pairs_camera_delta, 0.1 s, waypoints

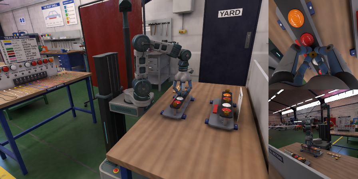R 329 25 1069, 6 93 35, -16 36 -92, 18, tips 0 -19 156, 18 0 157, 0 18 157, -19 0 156. Base. Camera 524, -7 -93 -35

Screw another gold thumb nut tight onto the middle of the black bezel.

position x=-1 y=-2 z=+0 rotation rx=+1.9 ry=+26.6 rz=+9.9 grip=-14 thumb thumb_x=+0 thumb_y=+11 thumb_z=-6 index index_x=-19 index_y=+0 index_z=-11 middle middle_x=+0 middle_y=-19 middle_z=-11 ring ring_x=+17 ring_y=+0 ring_z=-9 | base forward=+0 left=+0 turn_left=+0.0
